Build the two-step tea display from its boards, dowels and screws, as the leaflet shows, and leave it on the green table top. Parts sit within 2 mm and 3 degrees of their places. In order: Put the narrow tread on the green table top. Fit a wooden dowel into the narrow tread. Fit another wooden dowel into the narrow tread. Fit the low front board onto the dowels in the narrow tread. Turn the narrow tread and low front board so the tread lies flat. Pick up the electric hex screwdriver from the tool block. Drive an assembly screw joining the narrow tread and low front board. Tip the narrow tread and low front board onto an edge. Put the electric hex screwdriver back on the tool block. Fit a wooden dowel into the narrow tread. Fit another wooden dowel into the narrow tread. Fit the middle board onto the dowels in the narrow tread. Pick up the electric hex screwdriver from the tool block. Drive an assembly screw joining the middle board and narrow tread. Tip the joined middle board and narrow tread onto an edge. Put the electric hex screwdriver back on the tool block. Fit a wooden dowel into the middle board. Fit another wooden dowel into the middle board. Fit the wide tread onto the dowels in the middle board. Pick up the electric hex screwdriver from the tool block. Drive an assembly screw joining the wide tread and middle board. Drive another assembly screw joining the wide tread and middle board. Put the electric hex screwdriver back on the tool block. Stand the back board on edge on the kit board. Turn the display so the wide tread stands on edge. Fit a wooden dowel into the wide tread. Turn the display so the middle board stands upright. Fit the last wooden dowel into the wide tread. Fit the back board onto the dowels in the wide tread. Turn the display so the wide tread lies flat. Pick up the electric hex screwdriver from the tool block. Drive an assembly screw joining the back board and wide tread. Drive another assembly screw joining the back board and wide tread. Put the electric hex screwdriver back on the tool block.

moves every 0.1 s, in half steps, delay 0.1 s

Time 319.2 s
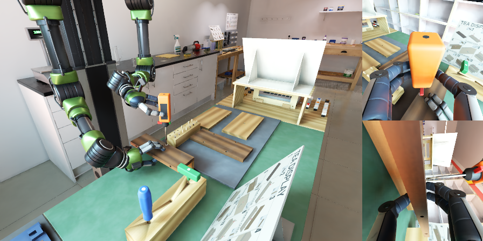C527 R478616407586504552503400503008t500487644i512513645m488512645e381565442 L482574416590540484483498401035t500526644i512473646m488475646e448565527

L519432531
R498496502496498501500 L526430538t500460479i500537484
R494482497485494504500 L521448532
R489466492474488508500
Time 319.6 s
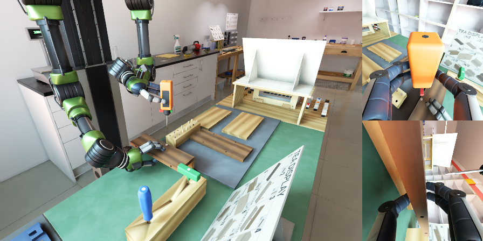C527 R478616407585504552503400503008t500487644i512513645m488512645e381565442 L485563420590541483482497402035t500526644i512473646m488475646e449565530

R488456488466484511500
R486458486462484510500 L498496502500498498500
R486462488462484510500
R486466488462482510500
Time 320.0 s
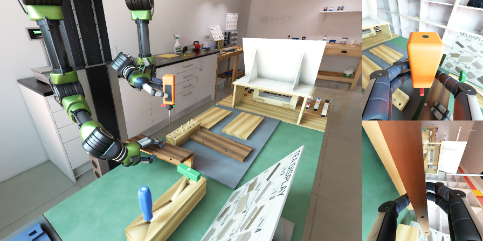C527 R476610405580520557508403523008t500487644i512512645m488512645e380565444 L487560422590541483483498402035t500526644i512473646m488475646e449565531

R486472488462482512500
R487476490462482512500
R487482490462482510500
R485486490464482511500
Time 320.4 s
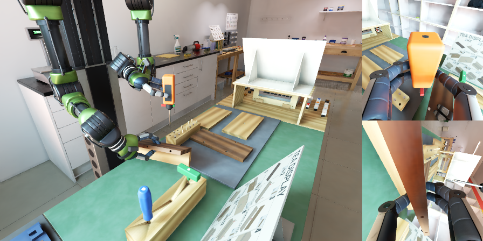C527 R473606402571540558511412546008t500487644i512512645m488512645e380565444 L487560422590540484483498401035t500526644i512473646m488475646e449565530

R485490490464484511500
R486492488462484512500
R485496490462484512500
R485500490462482512500
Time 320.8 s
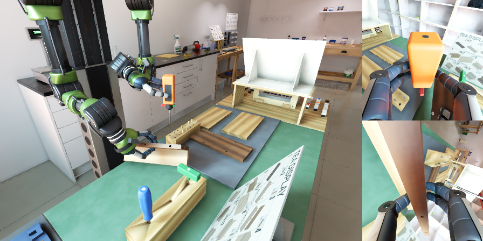C527 R471605400562558554511426567008t500487644i512512645m488512645e379565445 L487560422590540484483498401035t500526644i512473646m488475646e449565530

R485504492462482510500 Lt500460480i500537483m500536483
R485506490462482510500
R485510490462482510500
R485514490462484512500
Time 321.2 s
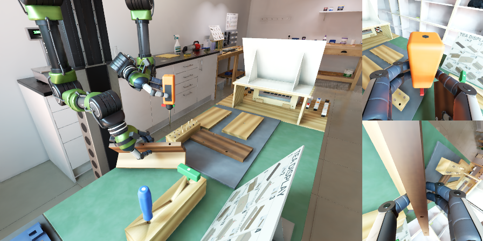C527 R468606398551574544507445583008t500487644i512512645m488512645e377565446 L487560422590540484483498401035t500526644i512473646m488475646e449565530

R487518492462484512500
R487520492462484512500
R485522492462482510500
R485526492462482510500
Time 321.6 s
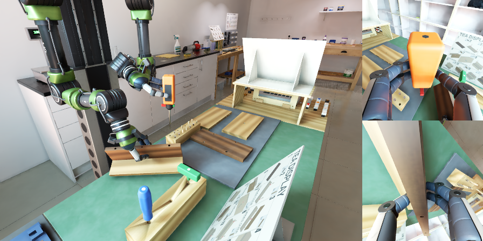C527 R465611395540587528500470595008t500487644i512512645m488512645e374565448 L487560422590540484483498401035t500526644i512473646m488475646e449565530

R485532494464484511500
R487536492464484511500
R487538494466486511500
R489538494468486509500
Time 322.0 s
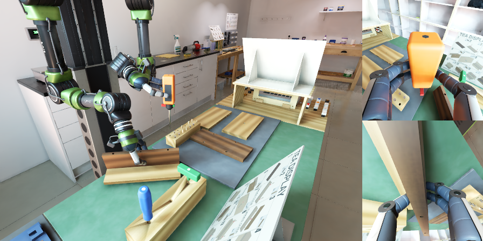C527 R463617393532594513492489599008t500487644i512513645m488512645e371564450 L487560422590540484483498401035t500526644i512473646m488475646e449565530

R492524497
R494510499490496502500
Ri500466478
hold
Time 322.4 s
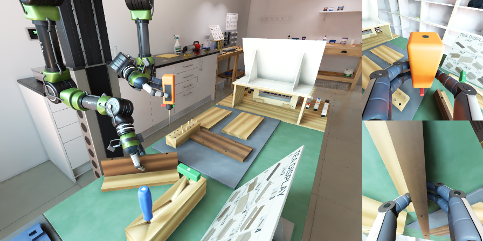C527 R462622392528596502486502599008t500487644i512513645m488512645e368564450 L487560422590540484483498401035t500526644i512473646m488475646e449565530

hold
hold
Lt500461481m500536482
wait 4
R498506502t500520490i500481491m500483492
Rt500499500i500499500m500499500
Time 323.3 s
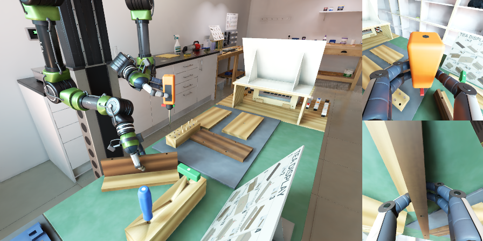C527 R462622392528596501486503599008t500487644i512513645m488512645e368564450 L487560422590540484483498401035t500526644i512473646m488475646e449565530

Rt500498500i500501500m500501500
R496506501t500498500i500502500m500502500 L498498500
Rt500498500i500503500m500503500
R498500502t500493500i500507500m500507500
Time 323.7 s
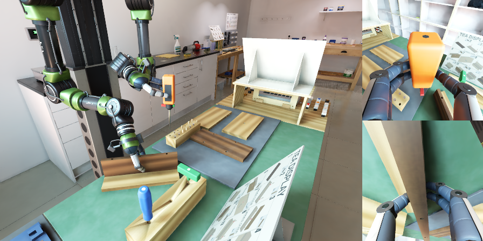C527 R461622391528596501486503599014t500484645i512515646m488515645e368564450 L487560422590540484483498401035t500526644i512473646m488475646e449565530

Rt500492501i500507501m500508501
Rm500506501
Lt500461482i500537482m500536481
hold
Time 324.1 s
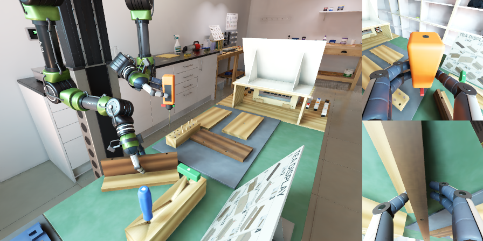C527 R461622392527596501486503599028t500477645i512522647m488522646e368564450 L486560422590540484483498401035t500526644i512474646m488475646e449565530

hold
hold
hold
hold
hold
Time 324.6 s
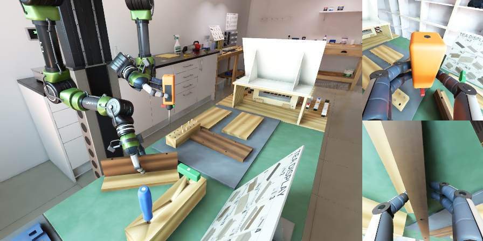C527 R461622392527596501486503599029t500476646i512522647m488523646e368564450 L487560422590540484483498401035t500528644i512475645m488476645e449565530

hold
R494478501
R484446502
R476418500
R472406500
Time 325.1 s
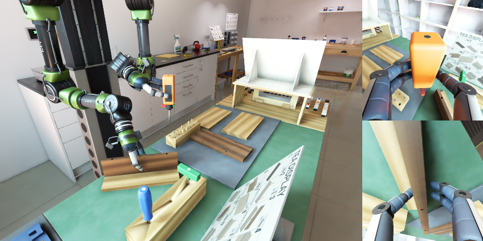C527 R460617391527596501486503599029t500476646i512522647m488523646e367564451 L487560422590540484483498401035t500528644i512475645m488476645e449565530

R461410492 L495494479502506500500
R443426477502502498500 L493492438506514499500
R425448458508504501500 L491492399508522499500
R414472440515506508500 L490496381509526497500
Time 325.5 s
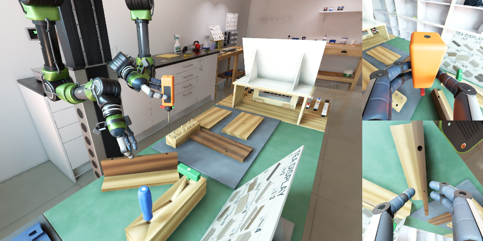C527 R452602389528596502487502599029t500476646i512522647m488523646e364563454 L486559416589540480478500402035t500528644i512475645m488476645e448565527

R410482429520510513500 L493502377508528499500
R410482426520518513500 L495510378506528499500
R428480442515518508500 L496514378504526501500
R458486469 L498518380502526500500
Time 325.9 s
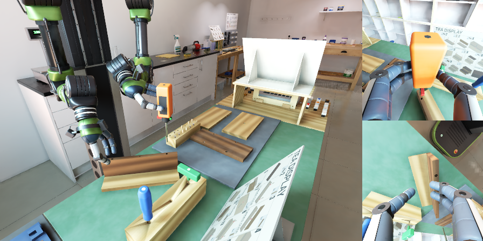C527 R436598376523597511495490599029t500476646i512522647m488523646e371564455 L485561393585541468463506407035t500528645i512475645m488476645e448563511

R483494491502506502500 L500518381500526500500
L504520383500524502500
L510522382498522502500
L516526383495522503500
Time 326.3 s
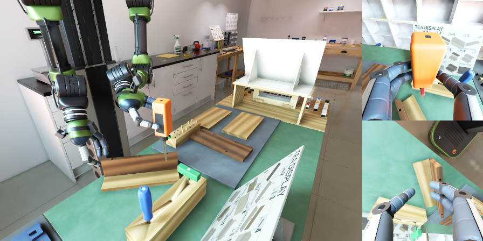C527 R432597374522597512499488599029t500476646i512522647m488523646e373564454 L485565370580542457450507414035t500528645i512475645m488476645e449559496

L524534386491520503500
L529544393489518504500
L527542417491512503500
L515524456494508501500
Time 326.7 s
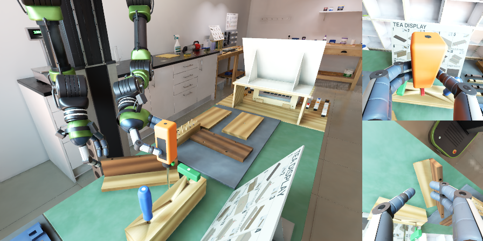C527 R432597373522597512499488599029t500476646i512522647m488523646e373564454 L489572349574541446440502420035t500528645i512475645m488476645e452551481

L504506486t500458480
hold
hold
hold
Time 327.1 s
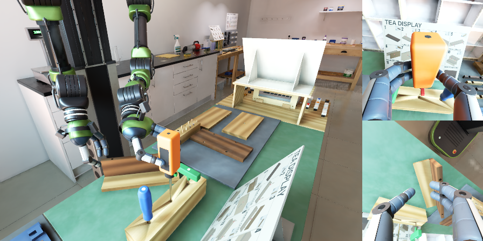C527 R432597374522597512499488599029t500476646i512522647m488523646e373564454 L491574345572540444438501421035t500528645i512475645m488476645e453548477

hold
hold
hold
hold
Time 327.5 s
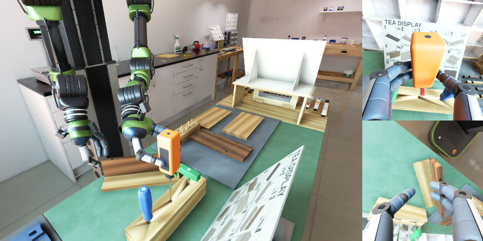C527 R432597374522597512499488599029t500476646i512522647m488523646e373564454 L491574345572540444438501421035t500528645i512475645m488476645e453548477

hold
hold
R499498504 L499496506
R501498504 L501496506
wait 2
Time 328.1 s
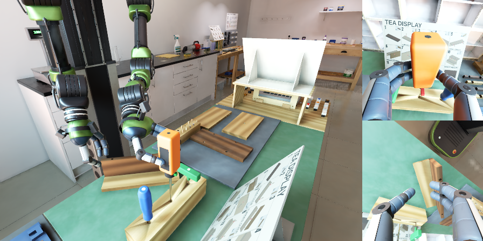C527 R432597374522597512499488599029t500476646i512522647m488523646e373564454 L491574345572540444438501421035t500528645i512475645m488476645e453548477

hold
L495506507
L495514509500500498500
L495520509
L497518508
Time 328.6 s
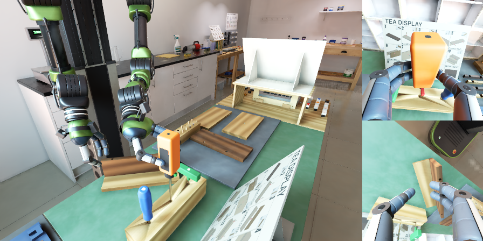C527 R432597374522597512499488599029t500476646i512522647m488523646e373564454 L490576346572540444438501421035t500528645i512475645m488476645e453549477

L497518506500500500500
L497516504
L500508502
hold
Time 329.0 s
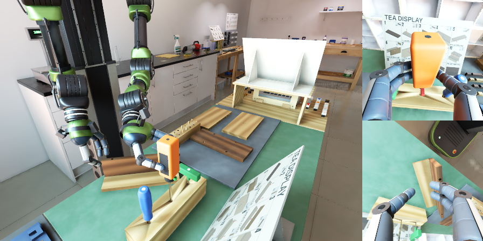C527 R432597374522597512499488599029t500476646i512522647m488523646e373564454 L490579346573540444438502421035t500528645i512475645m488476645e453549478

L499498504
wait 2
L499508504
L499520504
L499528504
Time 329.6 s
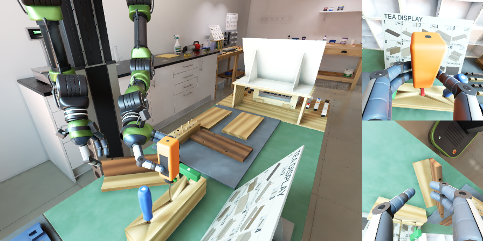C527 R432597374522597512499488599029t500476646i512522647m488523646e373564454 L490581346573540444438501421035t500528645i512475645m488476645e453549477

L499528504
L499530504
L499532504
L498536502
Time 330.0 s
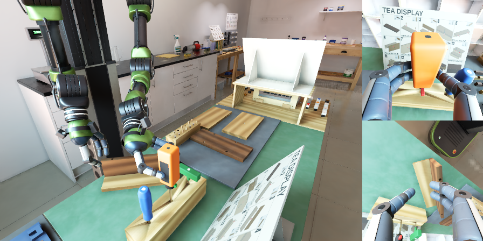C527 R432597374522597512499488599029t500476646i512522647m488523646e373564454 L490586346573540444438501421035t500528645i512475645m488476645e453548477

L498534502
L498522502
hold
L499500504
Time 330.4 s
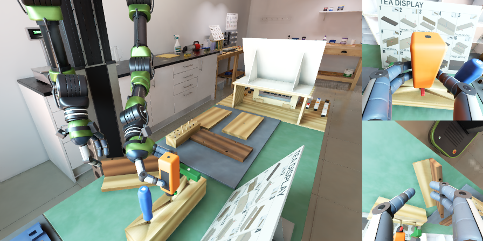C527 R432597374522597512499488599029t500476646i512522647m488523646e373564454 L490593346573539444438502421035t500528645i512475645m488476645e453547475

hold
hold
hold
R468502485504494501500t500496500i500505500m500504501 Lt500467487i500528488m500527487
R443502465510490502500t500495500i500506500m500505501 Lt500488497i500510497m500510497
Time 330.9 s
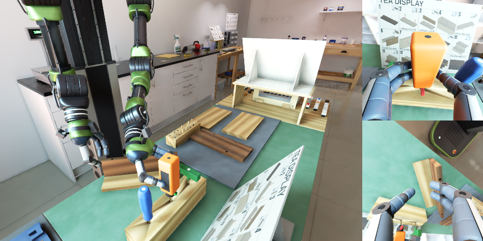C527 R432597374522597512499488599029t500476646i512522647m488523646e373564454 L490593346573540444438501421035t500528645i512475645m488476645e453547475

R451490438519492497500 Lt500501500i500499500m500499500
R482474418523496493500i500502500 Lt500502500i500498500m500498500
R517472403527502496500t500499500 Lt500503500i500497500m500497500
R533482404526506502500 Lt500503500i500497500m500497500
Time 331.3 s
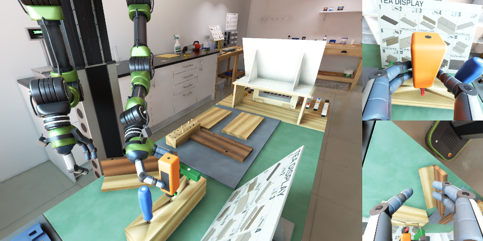C527 R425596364523595523494478597039t500472646i512528647m488527647e380565445 L490593346573540444438501421040t500531645i512473645m488474645e453547475

R528490436517506505500 L499500504t500507500i500492501m500491501
R514494472 L495498509t500506500m500491501
L471482528i500494501m500493501
L448466551t500495501i500504501m500504501
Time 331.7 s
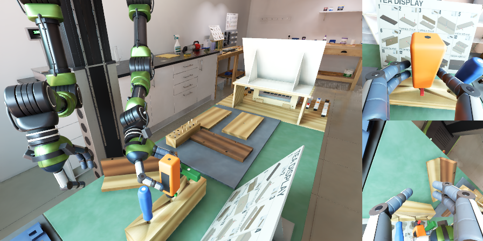C527 R430594351523591534497466594039t500471646i512528647m488527647e387563426 L490593346573540444438501421053t500537645i512466646m488467646e453547475

L444458574503498507500t500488500i500511500m500511500
L459460593508494515500t500488500i500512500m500512500
L488468607512490524500t500488500i500512500m500512500
L508476617516488531500t500488500i500512500m500512500
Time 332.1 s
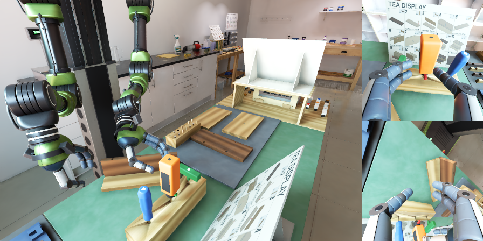C527 R429594352523591533498466594039t500471646i512528647m488527647e387563426 L481587358572544445439501421037t500528645i512473646m488473646e450555488

L521486625517488535500t500495499i500504499m500504499
L525494627517488537500t500481492i500515495m500515495
L525502629519486537500t500497499i500502499m500502499
L525508627519486535500t500484494i500513496m500513496
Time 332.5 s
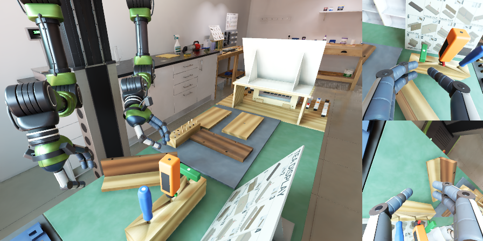C527 R430594351523591533498466594039t500471646i512528647m488527647e387563426 L483585379564563455445496417014t500515644i512484645m488484645e451561505

L525514625519486535500t500506504i500497503m500497503
L527520626519486535500t500494498i500506499m500506499
L527524626519486535500t500509504i500494503m500494503
L527526626519486535500
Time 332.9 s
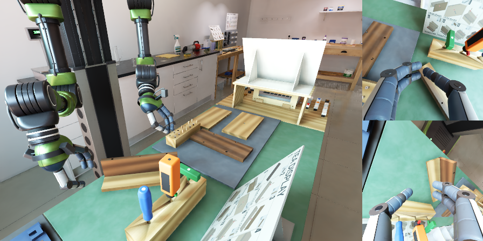C527 R430594351523591533498466594039t500471646i512528647m488527647e387563426 L487587402551580468452495412002t500509643i512490645m488490645e451564518

L526530623519486537500i500495502
L526534623519486537500
L526538621519486535500
L526542619517488533500
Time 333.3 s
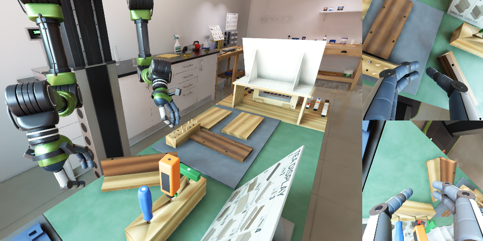C527 R430594351523591533498466594039t500471646i512528647m488527647e387563426 L491593424533592480461495408012t500515645i512486647m488486647e449565529

L525548617517488533500
L523556615517488533500
L523560611517488533500
L521560602516490529500
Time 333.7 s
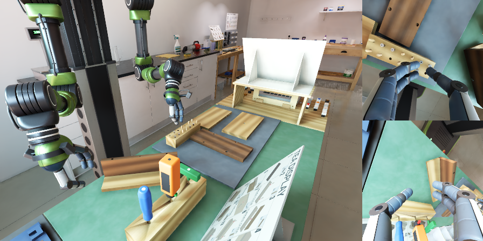C527 R430594351523591533498466594039t500471646i512528647m488527647e387563426 L496601446514599492468497405012t500515645i512486647m488486647e445565536

L513542571511492520500
L505520535
hold
hold
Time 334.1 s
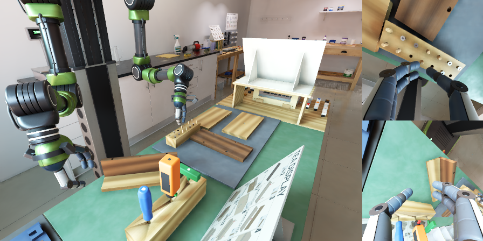C527 R430594351523592533498466594039t500471646i512528647m488527647e387563426 L498610459500600499474499404012t500516645i512486647m488486647e442564537

hold
hold
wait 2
L500500502
L500502500
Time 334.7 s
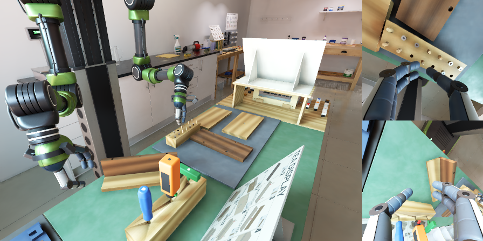C527 R430594351523592533498466594039t500471646i512528647m488527647e387563426 L498610460500600500474500404012t500516645i512486647m488486647e442564537

hold
L500500500
hold
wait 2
L500510502
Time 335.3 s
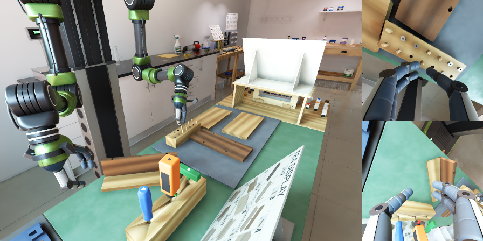C527 R430594351523592533498466594039t500471646i512528647m488527647e387563426 L498610459500600500474500404012t500516645i512486647m488486647e442565537

L499520504
L499528504
L499526504
L500518502
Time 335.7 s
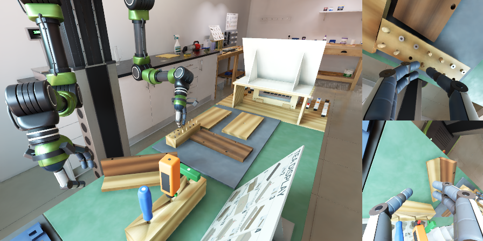C527 R430594351523592533498466594039t500471646i512528647m488527647e387563426 L498614459500600500474500404012t500516645i512486647m488486647e442564537

hold
hold
Lt500497500i500504500m500504500
Lt500496500m500505500
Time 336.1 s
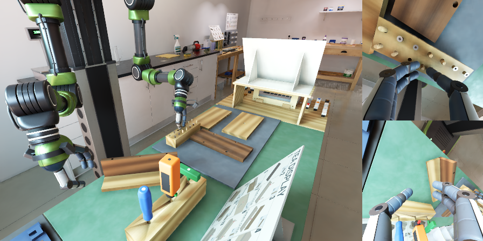C527 R430594351523592533498466594039t500471646i512528647m488527647e387563426 L498615459500600500474500404012t500515645i512486647m488486647e442564537

Lt500500501i500501500m500501500
Lt500497499i500503499m500503499
Lt500496498i500504498m500504498
Li500504499m500504499
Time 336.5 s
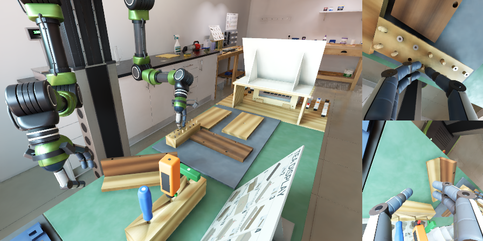C527 R430594351523592533498466594039t500471646i512528647m488527647e387563426 L498615459500600500474500404005t500512645i512490646m488489646e442564537

hold
hold
hold
hold
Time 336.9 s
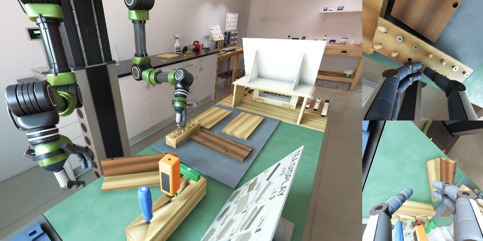C527 R430594351523592533498466594039t500471646i512528647m488527647e387563426 L498615459500600500474500404001t500510644i512491646m488492646e442564537

hold
hold
hold
Li500503499
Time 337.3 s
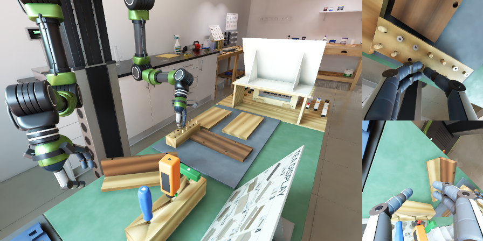C527 R430594351523592533498466594039t500471646i512528647m488527647e387563426 L498615459500600500474500404001t500510644i512491646m488493646e442564537

Lt500498500
hold
Lm500501500
Li500503499
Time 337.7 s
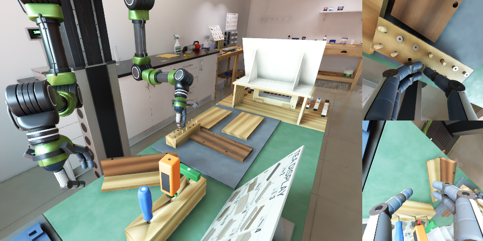C527 R430594351523592533498466594039t500471646i512528647m488527647e387563426 L498615459500600500474500404001t500510644i512491646m488493646e442564537

Lt500497499
Li500504498m500501499
hold
hold
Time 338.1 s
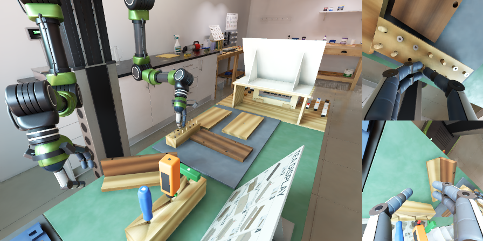C527 R430594351523592533498466594039t500471646i512528647m488527647e387563426 L498615459500600500474500404000t500509644i512491646m488494645e442564537

L498488502i500504499
L498478502
L498470502
L497466495
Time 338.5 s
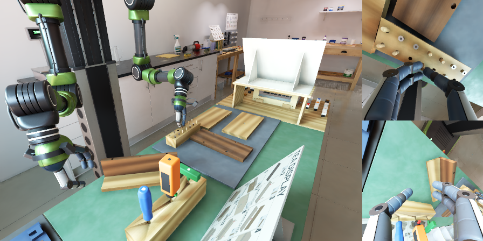C527 R430594351523592533498466594039t500471646i512528647m488527647e387563426 L498613459500600500474500403000t500509644i512491646m488494645e442564537

L491460464502500500500
L485454429506502499500
L477458401
L473466387506500499500
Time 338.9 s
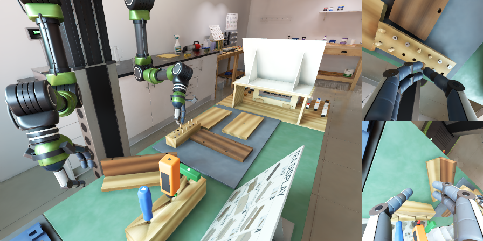C527 R430594352523592533498466594039t500471646i512528647m488527647e387563426 L497606451501600502473502404000t500509644i512491646m488494645e445565534

L472474382
L470478380504500499500
L470484380
L470486380502500498500
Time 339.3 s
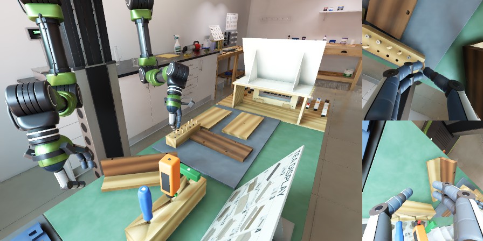C527 R430594351523592533498466594039t500471646i512528647m488527647e387563426 L492602430502600506473506404000t500509644i512491646m488494645e454564520

L472490380
L472492380502500500500
L472494382502500500500
L473494389
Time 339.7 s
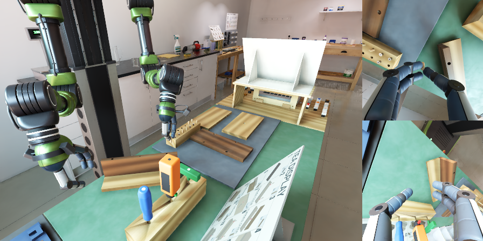C527 R430594351523592533498466594039t500471646i512528647m488527647e387563426 L486600408502600508473508404000t500509644i512491646m488494645e460560502

L479496424
hold
L499498496
hold
